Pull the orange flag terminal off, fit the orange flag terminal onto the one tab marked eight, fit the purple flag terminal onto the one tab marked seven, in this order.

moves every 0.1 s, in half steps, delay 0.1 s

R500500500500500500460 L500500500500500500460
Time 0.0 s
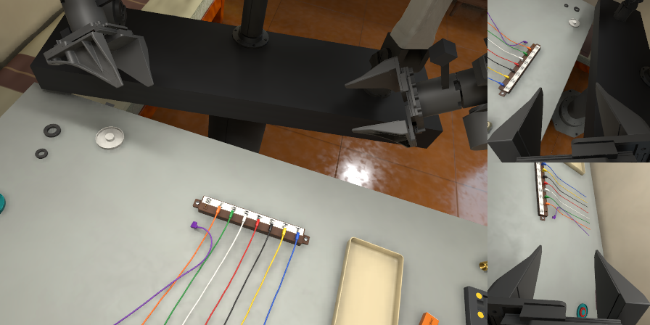C556 R472596351540553426455441433075 L558599346420559508488470595075

R498498499500498503460 L496500495497502498460
R498498496500494507460 L487500487490504493460
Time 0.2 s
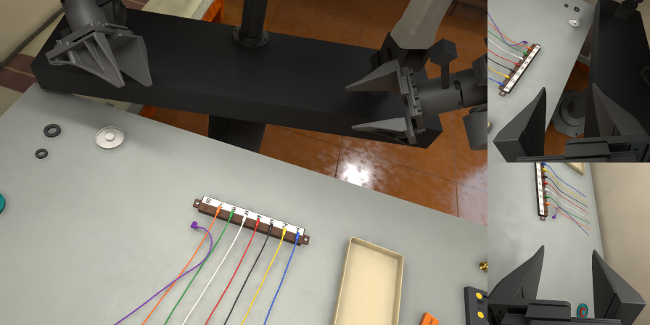C556 R472597351540553426455441433056 L558599346420559508488470595054

R496498492501490516475 L474506478484508488474
R493502490499488524500 L460514470478512483500
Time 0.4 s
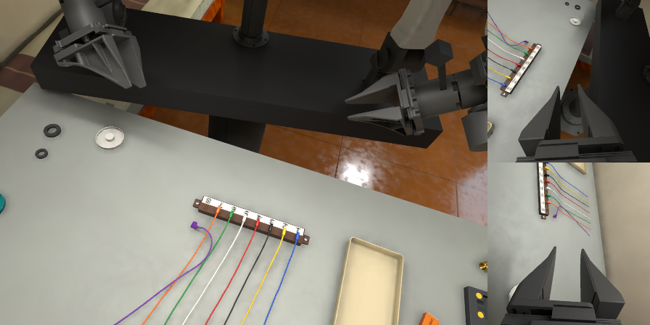C556 R472597351540555427459440432024 L557599345421561508489473596017

R494504488497484530500 L451526462477514477500
R496512489499480534500 L443536459477514475500
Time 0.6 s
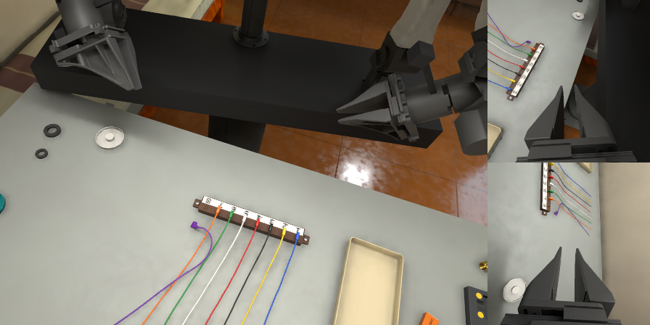C556 R471598350539558428468436430020 L553601342425566507491480598016

R496512489500478536500 L439540458477516475500
R494514488502478534500 L438540460477516475500
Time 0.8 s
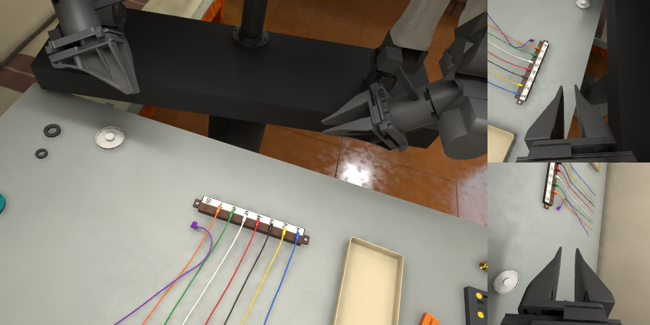C556 R471599348537562431480432429020 L547605339432573505495488599016

R494514488500478536500 L436536459473516472500
R496514489500478536500 L436534459473516472500
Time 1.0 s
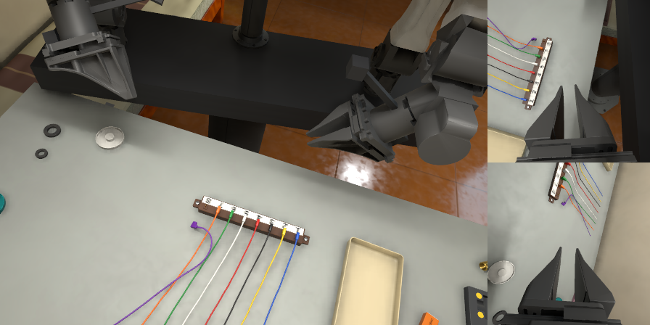C556 R471600347535565433490431428020 L542608336437577504499494600016

R496512489500478536500 L439534458474516475500
R494512488500478536500 L438534460474516475500
